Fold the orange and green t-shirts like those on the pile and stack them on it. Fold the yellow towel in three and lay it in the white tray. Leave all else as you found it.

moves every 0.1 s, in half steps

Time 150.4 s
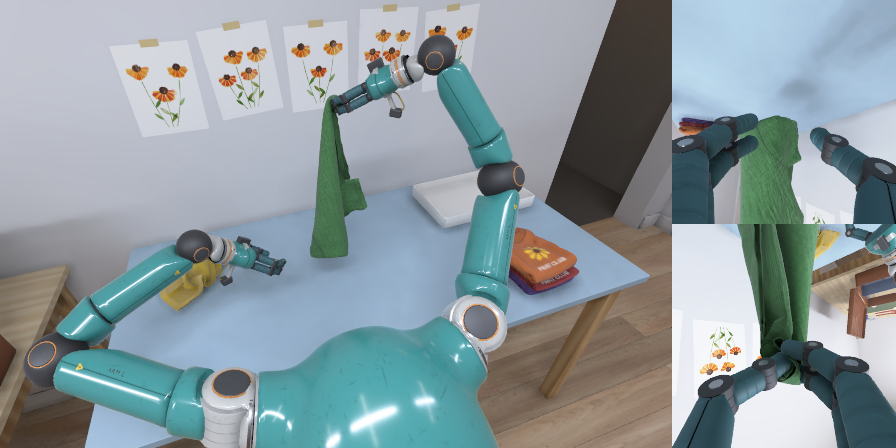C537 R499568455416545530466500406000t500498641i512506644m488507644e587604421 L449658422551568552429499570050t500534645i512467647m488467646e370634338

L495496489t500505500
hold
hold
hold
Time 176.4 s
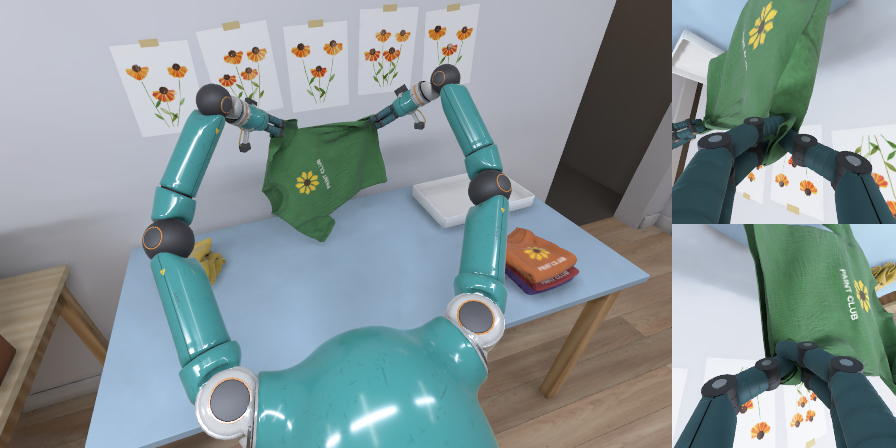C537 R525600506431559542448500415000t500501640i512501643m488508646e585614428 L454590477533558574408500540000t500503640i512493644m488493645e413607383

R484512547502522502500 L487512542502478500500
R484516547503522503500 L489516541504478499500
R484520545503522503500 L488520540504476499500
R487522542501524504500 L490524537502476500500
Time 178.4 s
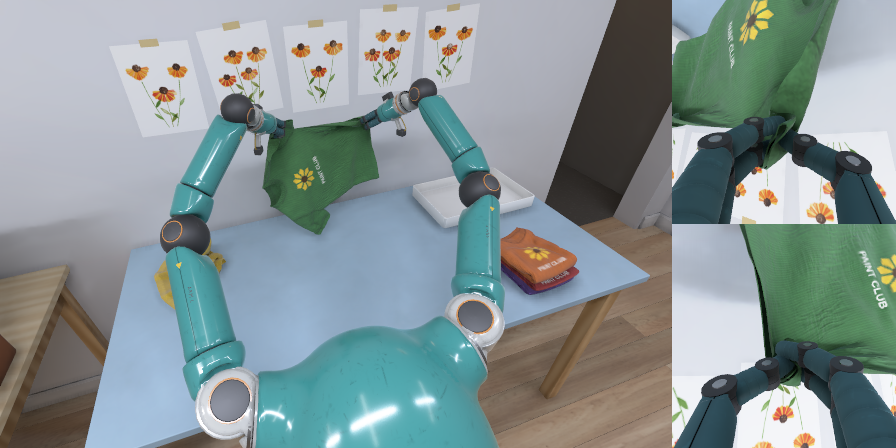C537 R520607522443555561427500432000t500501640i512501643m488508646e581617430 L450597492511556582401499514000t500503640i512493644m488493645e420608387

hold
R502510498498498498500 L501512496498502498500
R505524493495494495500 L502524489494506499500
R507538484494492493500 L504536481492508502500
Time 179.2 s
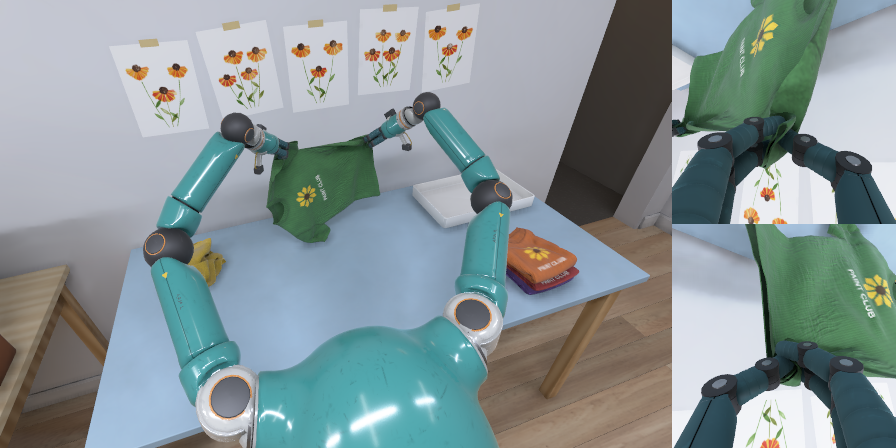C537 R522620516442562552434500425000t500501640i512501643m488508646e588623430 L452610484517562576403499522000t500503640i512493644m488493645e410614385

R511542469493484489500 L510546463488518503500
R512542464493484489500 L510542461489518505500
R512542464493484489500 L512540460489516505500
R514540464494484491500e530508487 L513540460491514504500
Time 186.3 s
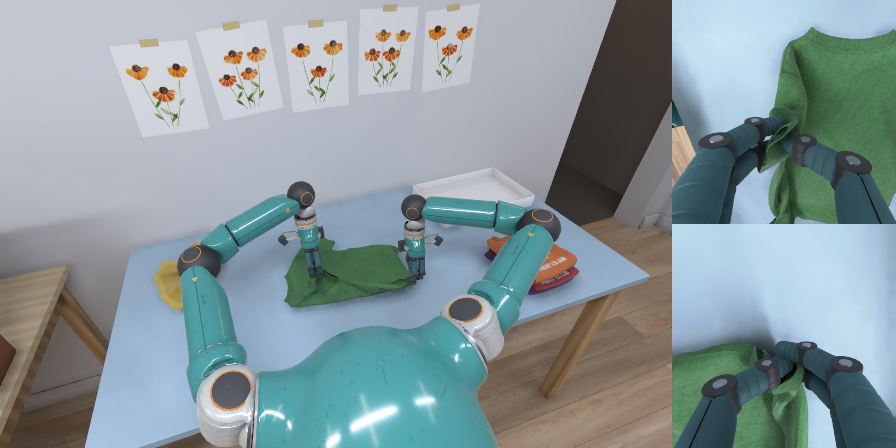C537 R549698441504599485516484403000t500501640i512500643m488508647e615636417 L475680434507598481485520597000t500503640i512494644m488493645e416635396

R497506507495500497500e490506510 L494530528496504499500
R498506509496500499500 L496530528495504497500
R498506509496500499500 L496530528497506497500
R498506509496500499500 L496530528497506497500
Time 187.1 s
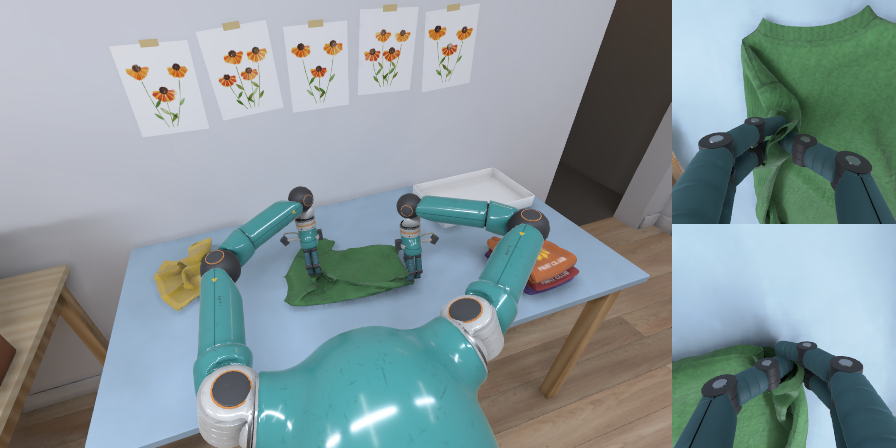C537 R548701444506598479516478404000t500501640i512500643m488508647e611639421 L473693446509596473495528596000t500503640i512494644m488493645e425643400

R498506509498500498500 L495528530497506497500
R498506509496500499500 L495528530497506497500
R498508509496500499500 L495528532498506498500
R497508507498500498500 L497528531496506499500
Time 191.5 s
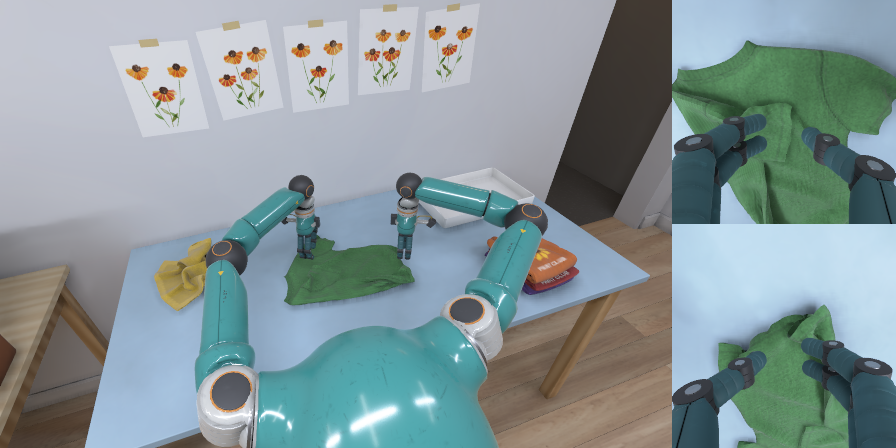C537 R544687459500600500482500402032t500475645i512524647m488525647e609635422 L469687464500600500525500597032t500525645i512476646m488476647e430637401

L502500500500500500500
hold
hold
R500500498 L498500498
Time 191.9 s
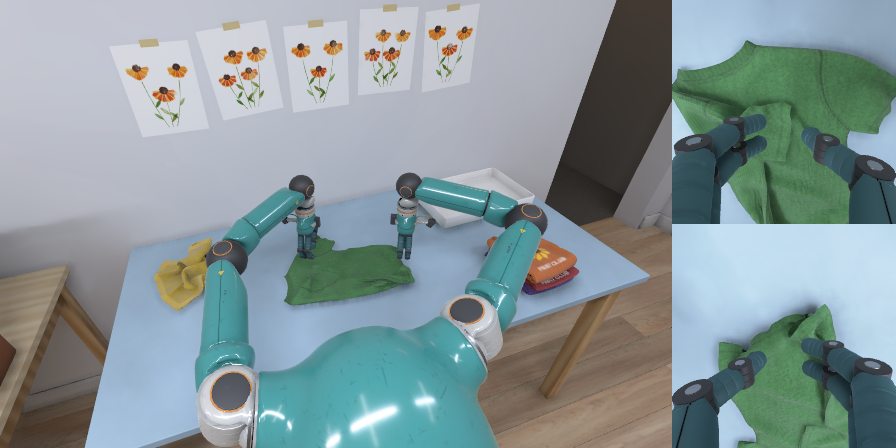C537 R544687459500600500483500402032t500475645i512524647m488525647e609635422 L469687464500600500525500597032t500525645i512476646m488476647e430637401

R497500497 L497500497 B501498500
R495500495 L494500493 B502496500
R492500494 L494502493 B502495500
R492500492 L492502492 B502494500
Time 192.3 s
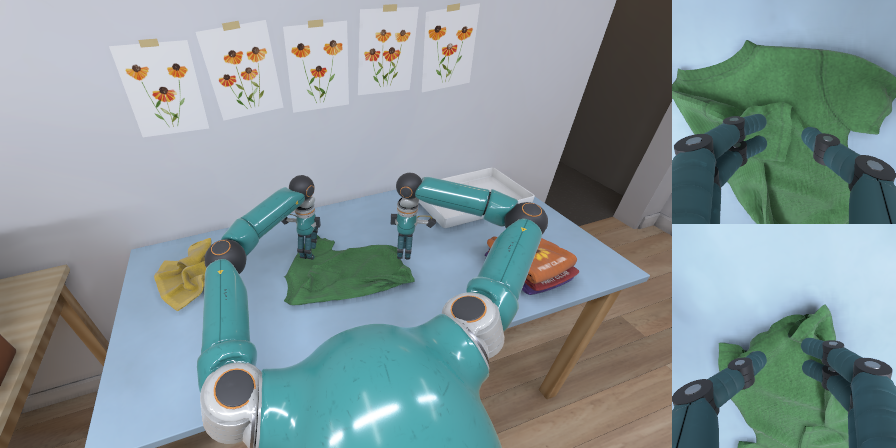C537 R544687459500600500483500402032t500475645i512524647m488525647e610635423 L469687464500600500525500597032t500525645i512476646m488476647e429637402

R489500488 L490500490 B503493500
R487500489e493494504 L487498489 B504492500
R485500489e493492504 L485500487 B505491500
R484500485 L484500485 B505490500
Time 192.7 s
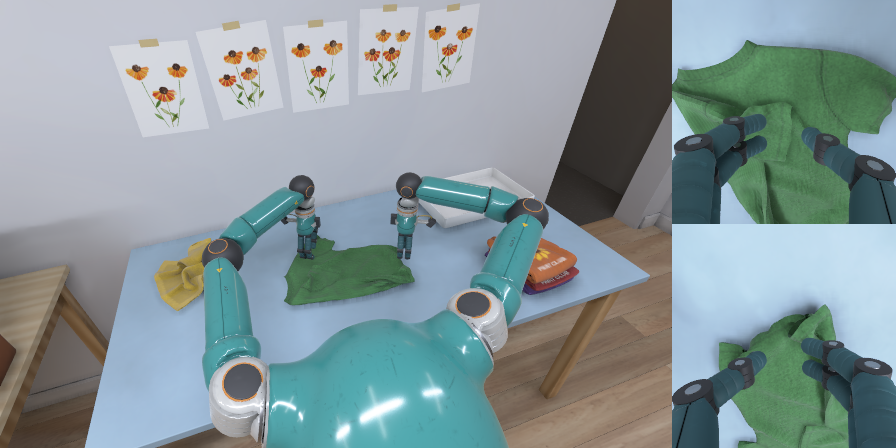C537 R544687459500600500483500402032t500475645i512524647m488525647e611634426 L469687464500600500525500597032t500525645i512476646m488476647e427637403

R484500483 L484500483 B505489500
R483500481 L481500482 B505488499
R481500480 L480500482 B506488499
R479502480 L479500480 B506487500
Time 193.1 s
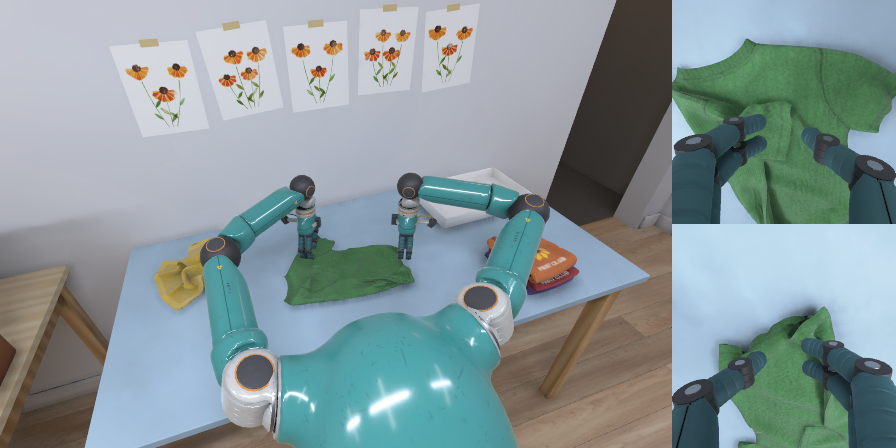C537 R545687459500600500482500402032t500475645i512524647m488525647e614634431 L470687464500600500525500597032t500525645i512476646m488476647e426637404

R477500481 L479500480500500500500 B507486500
R479500478 L479500478m500499500 B507486500
R479500478 L479500478 B507486500
R476500477 L477500479 B507485500
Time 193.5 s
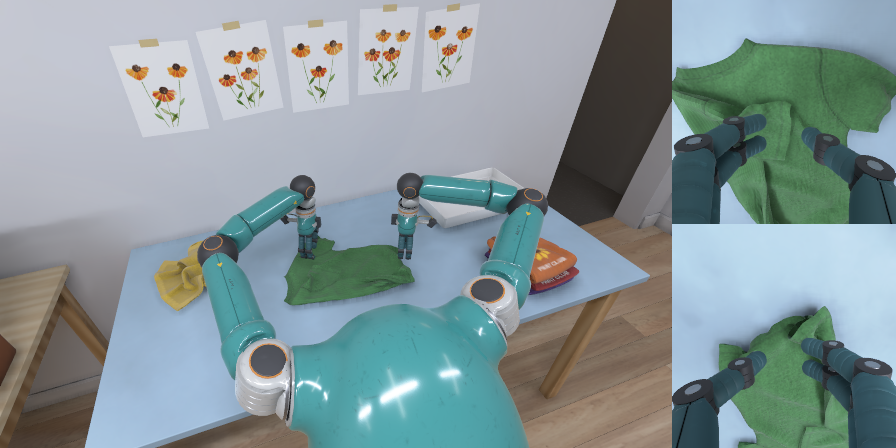C537 R545687459500600500482500402032t500475645i512524647m488525647e616635438 L470687464500600500525500597032t500525645i512476646m488476647e424637406

R477500479 L477500479 B507485500
R479502478 L477500479 B507485500
R479500478 L476500477 B507485500
R479498478 L479500478 B507486499
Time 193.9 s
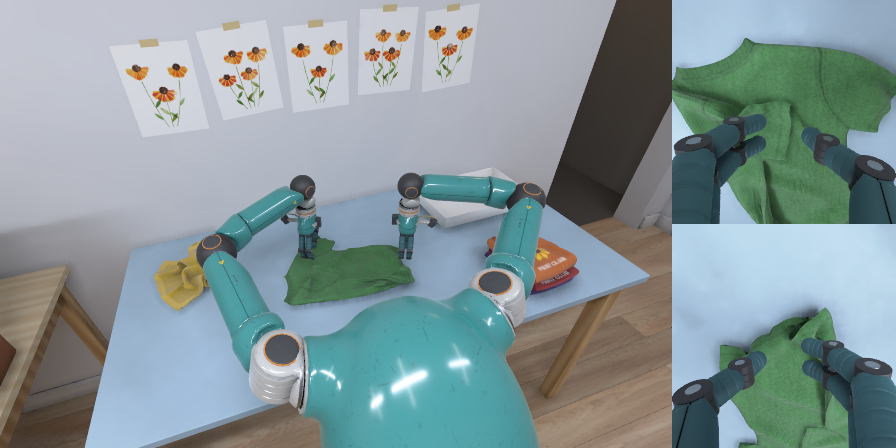C537 R545687459500600500482500402032t500475645i512524647m488525647e618635445 L470687464500600500525500597033t500525645i512476646m488475647e423637407

R479500478 L479500480 B506486499
R479500480 L479500480 B506486500
R479500480 L481500480 B506487500
R480500482e485496507 L481500482 B506488500
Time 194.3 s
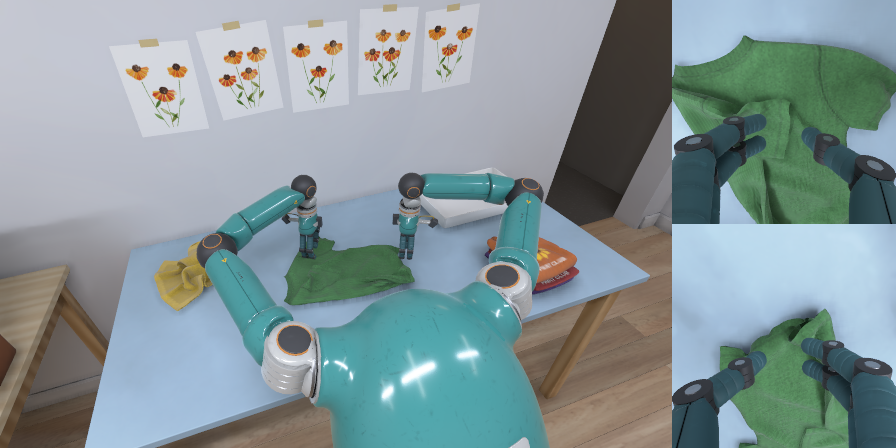C537 R546687459500600500482500402032t500475645i512524647m488525647e620635452 L471687464500600500525500597033t500525645i512476646m488475647e423637408

R482500484e485492506 L481500482 B506489500
R484500483 L482500484 B505489500
R486500485 L485500487 B504490500
R487500489 L489500488 B504491500
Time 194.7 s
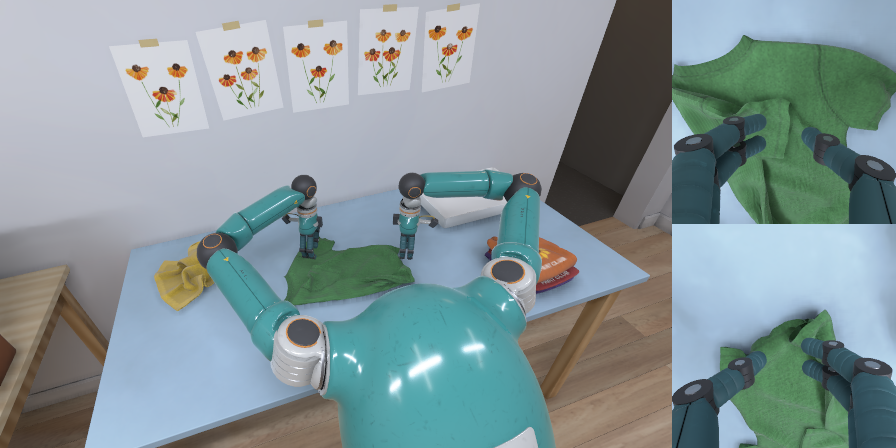C537 R546687459500600500482500402032t500475645i512524647m488525647e620634456 L471687464500600500525500597033t500525645i512476646m488475647e422637408

R487500489 L489500488 B504493500
R490500490 L488500491 B503494500
R492500494 L492500492 B502495500
R495500495 L494498493 B502496500
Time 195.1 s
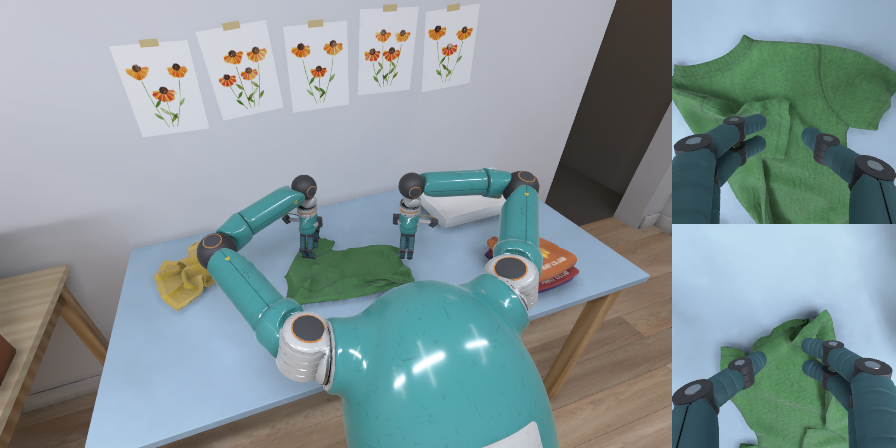C537 R546687459500600500482500402032t500475645i512524647m488525647e620634460 L471687464500600500525500597033t500525645i512476646m488475647e423637408

R497500497 B501497500
R498500498 L498502498
hold
hold
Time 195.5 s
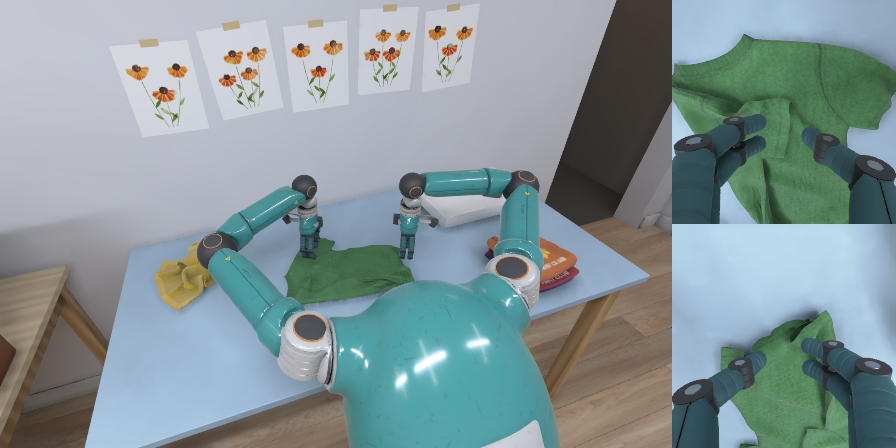C537 R546687459500600500482500402032t500475645i512524647m488525647e621634460 L471687464500600500525500597033t500525645i512476646m488475647e423637408

hold
R500500500
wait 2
R498500509500502500500 L500500510500502500500
R496500517 L499500525500504500500
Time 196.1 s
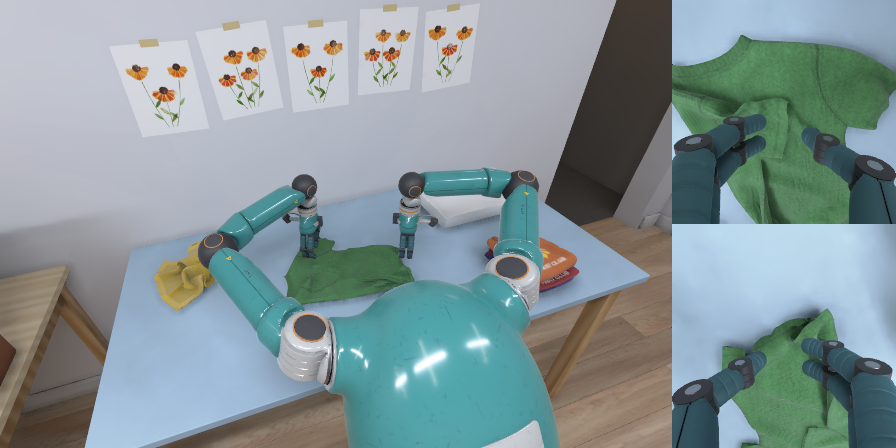C537 R546687460500600500481500402032t500475645i512524647m488525647e620634460 L471687466500600500526500597033t500525645i512476646m488475647e423637409

R494500526500504500500 L498500537500506500500
R493500532500506500500 L497500548500508500500
R492500537500508500500 L497500552500510500500
R492500537500506500500 L497502552500510500500
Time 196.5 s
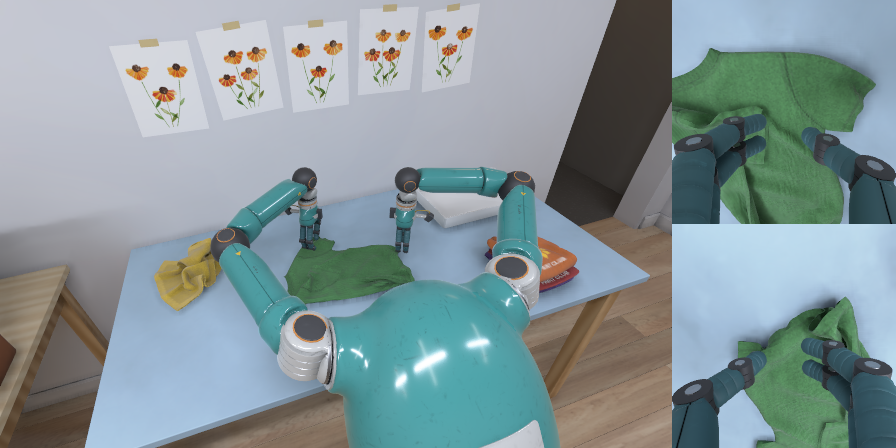C537 R544687467500600500477500403032t500475645i512524647m488525647e619635461 L471687476500600499532501595033t500525645i512476646m488475647e429638414

R492500535500506500500 L497502552502508502500
R492500535500506500500 L497500552502508502500
R492500537500506500500 L500498553500510500500
R492500535500506500500 L499500551500508500500
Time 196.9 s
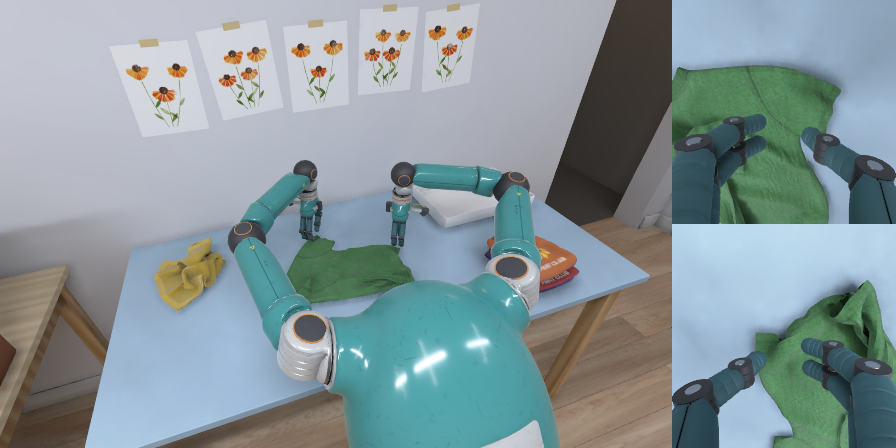C537 R542687475500600499473499404032t500475645i512524647m488525647e616636462 L470687488500600499538501592033t500525645i512476646m488475647e438638420

R492500528502506502500 L499502541502506500500
R494500520502504502500 L498500529502506500500
R498500511 L499498515
hold
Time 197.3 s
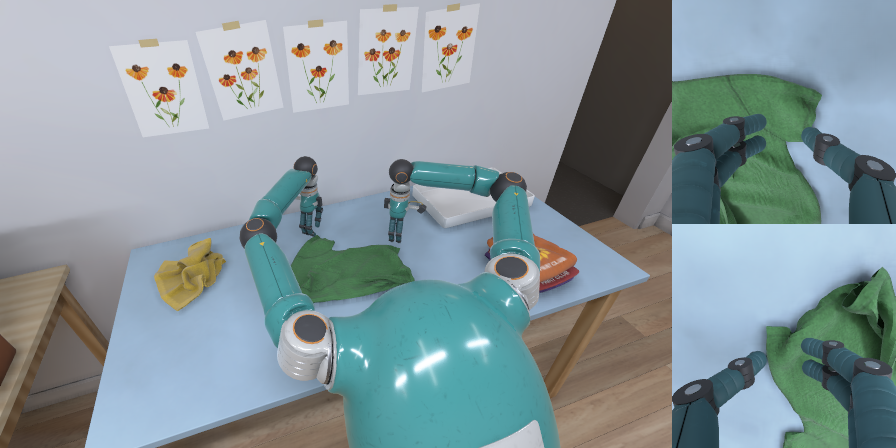C537 R541687479500600500471500404032t500475645i512524647m488525647e614637463 L470687493500600500541500591033t500525645i512476646m488475647e444638424

hold
hold
R500500490500498500500
R501500479500496500500m500499500
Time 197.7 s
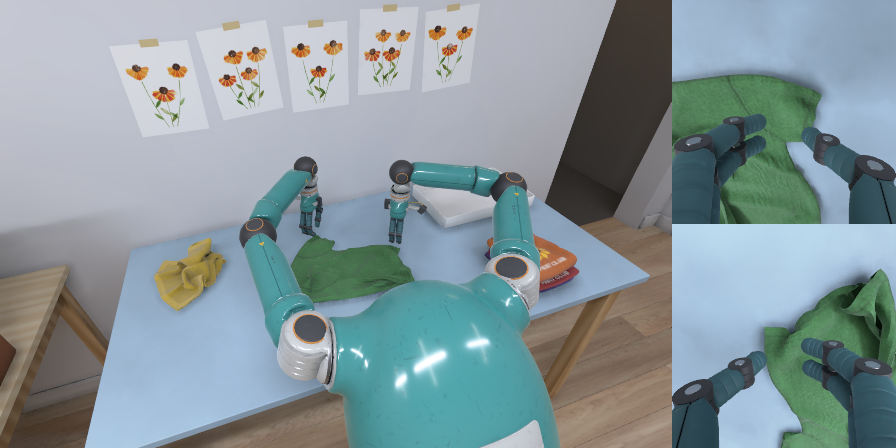C537 R541687478500600500471500404032t500475645i512524647m488525647e614637463 L470687493500600500541500591033t500525645i512476646m488475647e444638424

R503502469500492500500e505494497
R504504462500488500500e509494496
R505504460500488500500e507496496
R505504458500488500500e507496496
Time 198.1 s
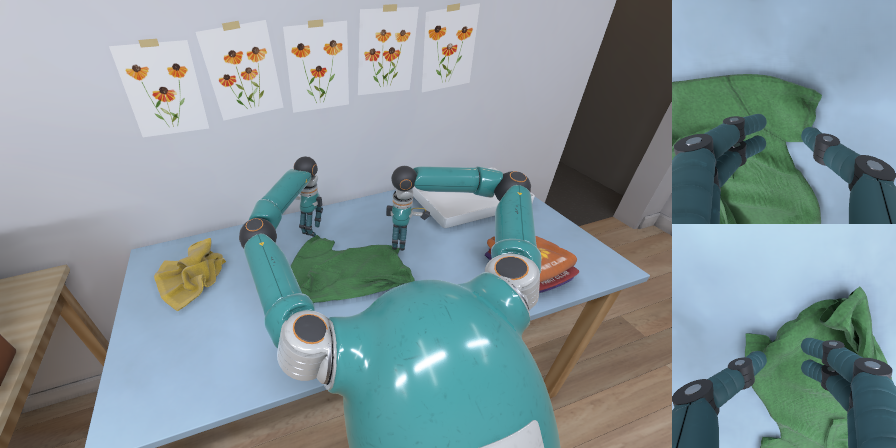C537 R542688469500600501480501402032t500475645i512524647m488524646e616636462 L470687493500600500541500591033t500525645i512476646m488475647e444638424

R505506458500488500500
R505506458498488500500t500501500i500499500
R505506460498486498500
R503506460500486498500
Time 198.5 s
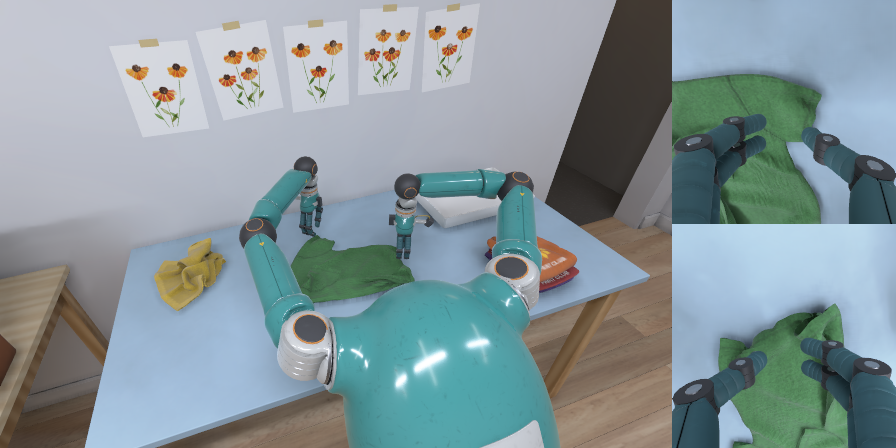C537 R543689460500600500490500401031t500476645i512523647m488524646e618636462 L470687493500600500541500591033t500525645i512476646m488475647e444638424

R503506458500484500500
R505508460500482500500
R506510462500480500500m500499500
R504512462500478500500
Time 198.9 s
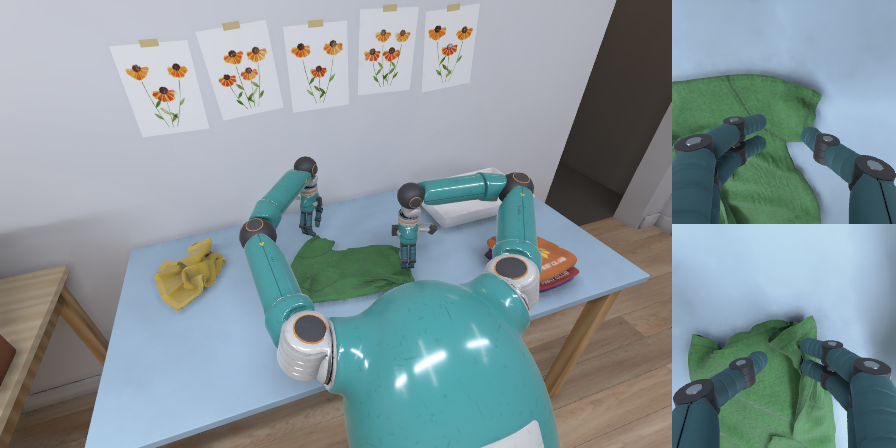C537 R544691451500600501504501400030t500476645i512523647m488523646e618637462 L470687493500600500541500591033t500525645i512476646m488475647e444638424

R504518464500482500500
R504526470498486500500
R503532477498488500500
R504536481500490500500
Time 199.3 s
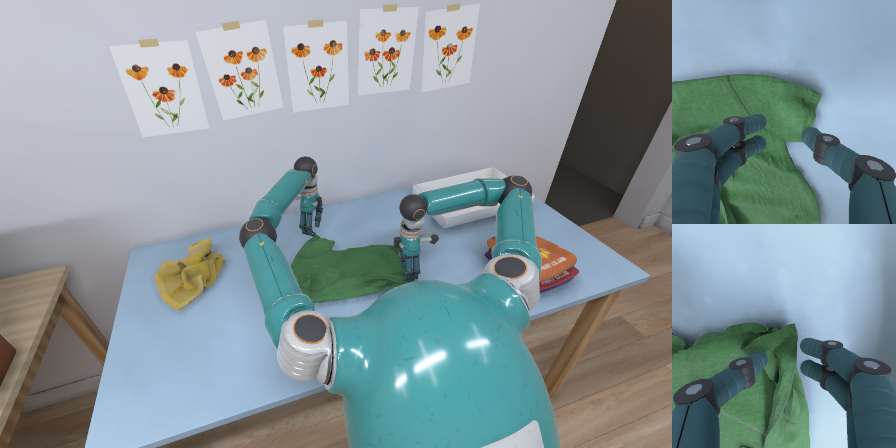C537 R545697445500600500515500401030t500476645i512523647m488523646e618639462 L470687493500600500541500591033t500525645i512476646m488475647e444638424

R502538489e500512502
R499540496500498500500
R500534500
R500524500
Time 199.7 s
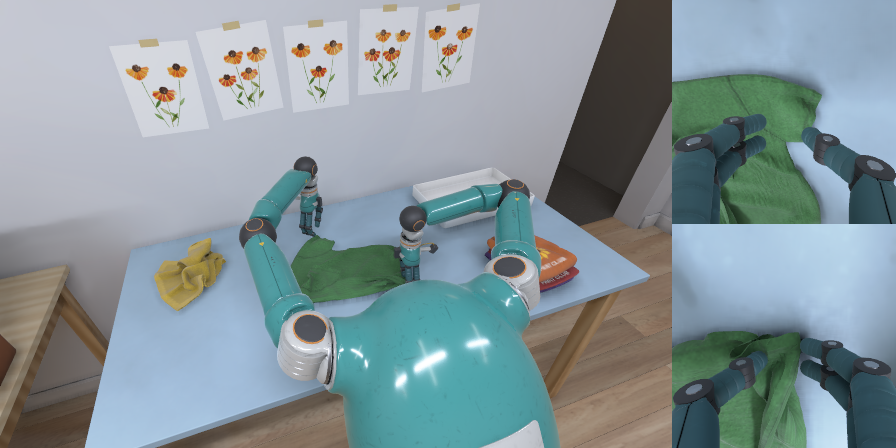C537 R545705444500600500516500401030t500476645i512523647m488523646e618643463 L470687493500600500541500591033t500525645i512476646m488475647e444638424

R500512500
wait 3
Rt500499501
Ri500499500
Rt500512496i500489497m500490497
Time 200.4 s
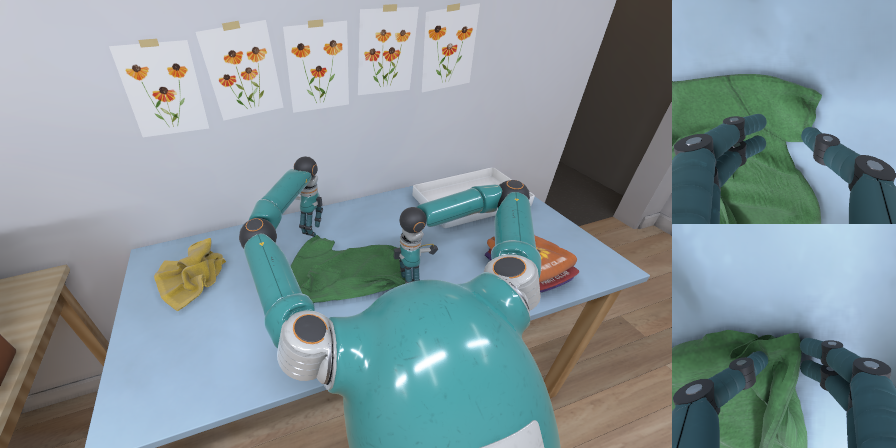C537 R545705444500600501516501401029t500476645i512523647m488523646e618643463 L470687493500600500541500591033t500525645i512476646m488475647e444638424

Rt500525489i500480492m500480493
Rt500532484i500474489m500474490
Rt500524488i500480492m500480492
Rt500515493
